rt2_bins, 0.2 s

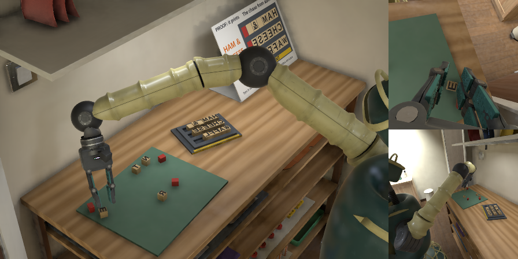R 767 247 83, -40 31 -87, 62 78 -1, 26. Base. Camera -11 1078 1150, 41 -69 -60, -86 -51 0

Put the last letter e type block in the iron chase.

0 128 131 128 128 128 131 196 128 128 128
